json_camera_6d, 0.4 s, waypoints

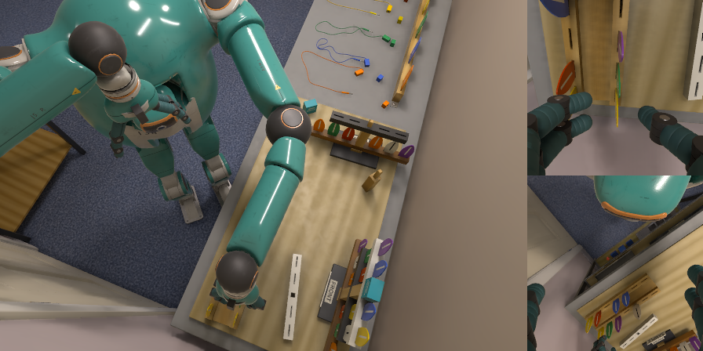R -226 -87 688, 1 37 93, 82 -53 21, 126, tips 0 -75 146, 12 74 147, -12 74 147. L -59 289 794, -5 52 85, 95 30 -12, 42, tips 0 30 146, 12 -29 146, -12 -29 146. Base. Camera 985, -1 -37 -93
{"right": {"position": [-0.226, -0.087, 0.688], "rotation": [-0.574, -0.759, 0.307, 0.819, -0.535, 0.208], "gripper": 0.126, "thumb": [0.000, -0.075, 0.146], "index": [0.012, 0.074, 0.147], "middle": [-0.012, 0.074, 0.147]}, "left": {"position": [-0.059, 0.289, 0.794], "rotation": [0.320, -0.800, 0.507, 0.946, 0.300, -0.124], "gripper": 0.042, "thumb": [0.000, 0.030, 0.146], "index": [0.012, -0.029, 0.146], "middle": [-0.012, -0.029, 0.146]}, "base": [0.000, 0.000, 0.000]}

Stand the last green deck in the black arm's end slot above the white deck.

{"right": {"position": [-0.225, -0.086, 0.688], "rotation": [-0.568, -0.759, 0.318, 0.823, -0.532, 0.199], "gripper": 0.126, "thumb": [0.000, -0.075, 0.146], "index": [0.012, 0.074, 0.147], "middle": [-0.012, 0.074, 0.147]}, "left": {"position": [-0.058, 0.292, 0.799], "rotation": [0.318, -0.799, 0.510, 0.946, 0.299, -0.122], "gripper": 0.042, "thumb": [0.000, 0.030, 0.146], "index": [0.012, -0.029, 0.146], "middle": [-0.012, -0.029, 0.146]}, "base": [0.000, 0.000, 0.000]}
